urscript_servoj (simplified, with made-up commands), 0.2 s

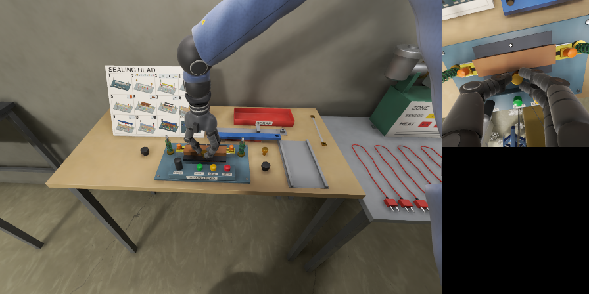R joints 128 10 -131 115 -46 21 -60, 660 22 64, 0 0 -100, -36 -93 0, 12, tips 0 -18 176, 15 16 177, -15 19 177. Torso joints 603. Base. Head -4 43. Camera 140 -9 573, 72 -5 -69, -7 -100 0
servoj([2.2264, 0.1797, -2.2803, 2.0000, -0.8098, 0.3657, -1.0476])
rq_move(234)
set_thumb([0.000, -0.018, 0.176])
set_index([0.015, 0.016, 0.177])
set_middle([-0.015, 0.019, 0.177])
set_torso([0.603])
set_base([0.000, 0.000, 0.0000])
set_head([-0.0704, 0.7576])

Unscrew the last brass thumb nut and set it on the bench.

servoj([2.2582, 0.1533, -2.3227, 2.0102, -0.7488, 0.3841, -1.4778])
rq_move(255)
set_thumb([0.000, -0.007, 0.172])
set_index([0.015, 0.012, 0.176])
set_middle([-0.015, 0.015, 0.176])
set_base([0.000, 0.000, -0.0002])
